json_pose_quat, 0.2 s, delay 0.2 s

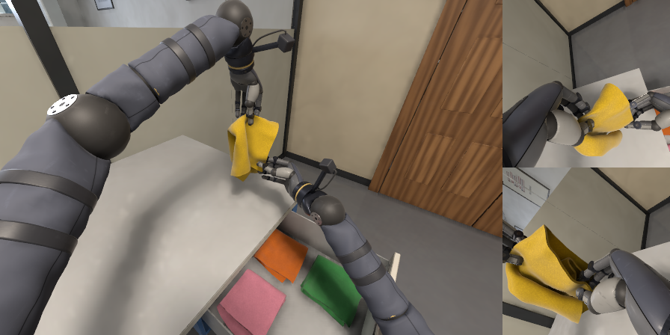R 629 50 982, 25 97 5, 96 -24 -11, 0, tips 19 42 123, 25 57 126, 4 56 125, -12 51 122, -28 53 109. L 658 86 1101, -23 4 -97, -96 18 23, 1, tips 16 -45 122, 21 -61 125, 4 -60 125, -13 -55 122, -28 -57 109. Base. Head 8 34. Camera 138 12 1304, 82 11 -56, 14 -99 0
{"right": {"position": [0.629, 0.050, 0.982], "rotation": [0.476, -0.567, -0.391, -0.547], "gripper": 0.000, "thumb": [0.019, 0.042, 0.123], "index": [0.025, 0.057, 0.126], "middle": [0.004, 0.056, 0.125], "ring": [-0.012, 0.051, 0.122], "little": [-0.028, 0.053, 0.109]}, "left": {"position": [0.658, 0.086, 1.101], "rotation": [0.075, 0.636, -0.763, -0.090], "gripper": 0.001, "thumb": [0.016, -0.045, 0.122], "index": [0.021, -0.061, 0.125], "middle": [0.004, -0.060, 0.125], "ring": [-0.013, -0.055, 0.122], "little": [-0.028, -0.057, 0.109]}, "base": [0.000, 0.000, 0.000], "head": [0.138, 0.594]}

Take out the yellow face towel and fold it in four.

{"right": {"position": [0.628, 0.050, 1.001], "rotation": [0.450, -0.579, -0.418, -0.537], "thumb": [0.019, 0.069, 0.109], "index": [0.020, 0.038, 0.118], "middle": [0.004, 0.049, 0.122], "little": [-0.028, 0.054, 0.109]}, "left": {"position": [0.659, 0.105, 1.099], "rotation": [0.087, 0.624, -0.774, -0.059], "gripper": 0.000, "thumb": [0.019, -0.067, 0.109], "index": [0.020, -0.044, 0.118], "middle": [0.004, -0.052, 0.122], "little": [-0.028, -0.058, 0.109]}}
